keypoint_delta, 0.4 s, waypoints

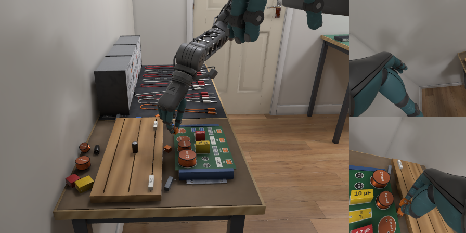R -7 427 760, -1 100 0, -61 0 -79, 2, tips 15 35 124, 16 59 125, 7 45 62, -10 43 56. L 118 55 339, 0 100 0, 90 0 43, 96, tips 15 12 123, 21 -106 124, 4 -106 125, -13 -107 122. Base. Camera 514, 0 45 89, 100 1 0

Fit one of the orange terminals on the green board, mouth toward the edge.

R531500495492500499512500500t501512496i502488496m500500500r500500500 L500500500 B500500500
